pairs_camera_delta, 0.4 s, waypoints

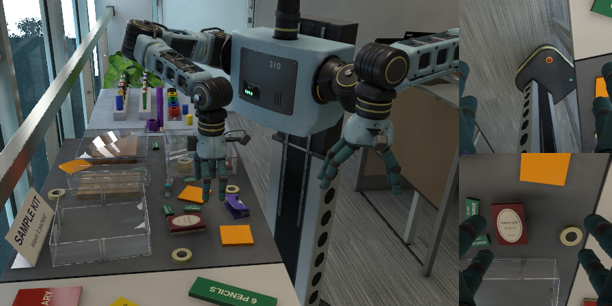R -47 74 1028, -5 90 43, 24 42 -87, 85, tips 19 -50 131, 19 50 131, -19 50 131, -19 -50 131. L 244 53 829, -4 91 42, -100 -7 5, 112, tips 19 66 131, 19 -66 131, -19 -66 131, -19 66 131. Base. Camera 1451, 4 -91 -42

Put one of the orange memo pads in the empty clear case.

R: position x=+68 y=+33 z=+18 rotation rx=-0.5 ry=+6.5 rz=+2.4 grip=-1 thumb thumb_x=+0 thumb_y=+0 thumb_z=-1 index index_x=+0 index_y=+1 index_z=+0 middle middle_x=+0 middle_y=+1 middle_z=+0 ring ring_x=+0 ring_y=-1 ring_z=+0 | L: position x=+2 y=-1 z=+0 rotation rx=+0.0 ry=-0.1 rz=-0.1 | base forward=+0 left=+0 turn_left=+0.0
